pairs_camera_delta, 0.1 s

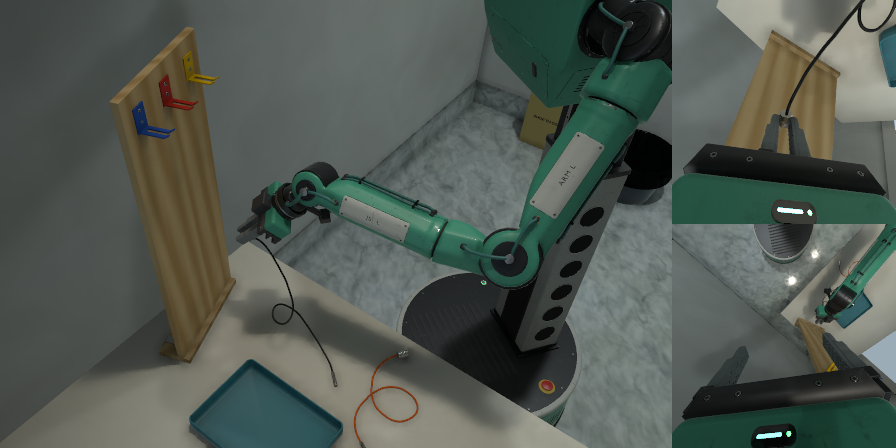R -93 -466 1108, -2 72 70, 29 67 -68, 110. L -186 20 1288, -72 45 54, 0 77 -64, 14. Camera 1163, 2 -72 -70

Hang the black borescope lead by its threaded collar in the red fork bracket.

R: position x=+0 y=+0 z=+0 rotation rx=+0.0 ry=-0.1 rz=+0.1 | L: position x=+0 y=-30 z=-49 rotation rx=+0.5 ry=-3.4 rz=+7.9 grip=-14
